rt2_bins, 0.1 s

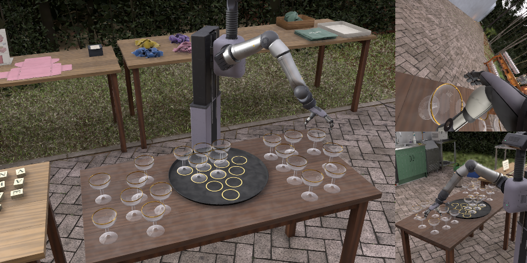R 594 -263 149, 0 0 -100, 100 7 0, 81, tips 13 -21 97, 18 100 97, 3 100 99, -11 101 96. Base. Camera 718 -2039 1055, -35 80 -48, 92 39 -3

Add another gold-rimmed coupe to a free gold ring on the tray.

0 128 128 122 128 128 128 0 128 128 128 128 128 128 128 128 128 128 128 128 128 128 128
